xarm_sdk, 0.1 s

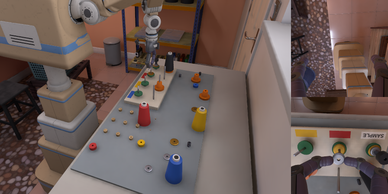R 201 -470 957, 0 1 -100, 100 1 0, 18, tips 0 -19 130, 0 16 131. L 454 134 1057, 0 0 -100, 0 -100 0, 126, tips 0 75 146, 0 -74 147. Base. Camera -722 -784 1480, 75 28 -60, 35 -94 0
right.set_servo_cartesian([201.3, -470.4, 956.6, -180.0, -0.3, 90.4])
right.set_gripper_position(125)
right.move_thumb(0.0, -19.2, 130.2)
right.move_index(0.0, 15.8, 130.9)
left.set_servo_cartesian([454.3, 133.6, 1057.2, -179.9, -0.2, -0.2])
left.set_gripper_position(850)
left.move_thumb(0.0, 74.6, 146.0)
left.move_index(0.0, -74.1, 146.5)
base.move(0.0, 0.0, 0.0)

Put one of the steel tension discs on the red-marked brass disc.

right.set_servo_cartesian([203.2, -469.9, 954.0, -180.0, -0.3, 90.4])
right.set_gripper_position(25)
right.move_thumb(0.0, -13.3, 127.0)
right.move_index(0.0, 7.0, 126.7)
left.set_servo_cartesian([454.4, 133.5, 1057.0, -180.0, -0.2, -0.2])
